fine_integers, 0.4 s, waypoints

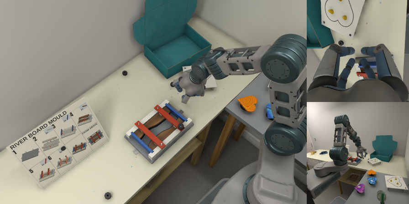R 552 -114 94, 30 -7 -95, -49 84 -22, 32, tips 0 -25 157, 26 0 157, 0 25 157, -25 0 158. Base. Camera 111 435 1049, 43 -35 -83, -65 -76 -1
55208,-11441,9375,-7847,27466,-2267,3152,0,-2534,15690,2551,0,15721,0,2518,15738,-2513,0,15752,0,0,0

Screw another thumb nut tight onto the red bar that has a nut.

65505,-14727,8081,-4509,30881,-83,3145,0,-2528,15692,2539,0,15725,0,2507,15741,-2498,0,15679,-10,0,1
